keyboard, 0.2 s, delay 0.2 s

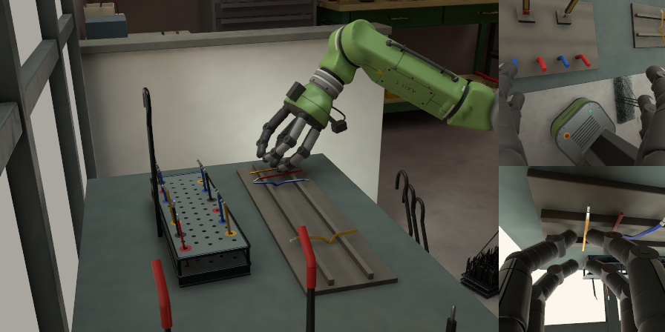R 33 355 931, -61 74 -27, 41 0 -91, 8, tips 18 -12 147, 18 12 147, -18 12 147, -18 -12 147. L 294 254 365, -49 81 33, -7 -41 91, 126, tips 18 74 147, 18 -74 147, -18 -74 147, -18 74 147. Base. Camera 394, -1 37 93, 100 3 0

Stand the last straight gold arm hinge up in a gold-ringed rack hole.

R> f2 s1 x1
